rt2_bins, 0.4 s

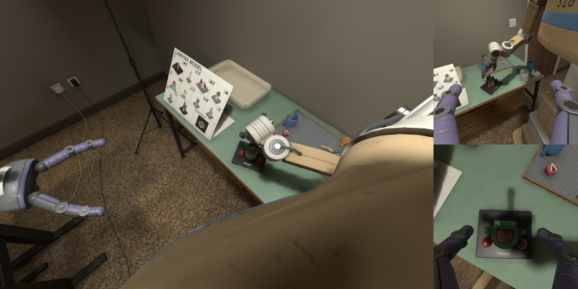R 339 -400 140, 28 -37 -89, -81 -59 -1, 95, tips 0 -56 146, 0 55 147. L 315 90 441, -24 -93 -28, -96 26 -4, 126, tips 0 75 146, 0 -74 147. Base. Camera 73 -37 767, 46 -28 -84, -53 -85 0

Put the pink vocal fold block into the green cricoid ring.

0 129 127 128 128 128 128 62 128 128 128 128 128 128 128 128 128 128 128 128 0 128 128 128 128 128 128 128 128 128
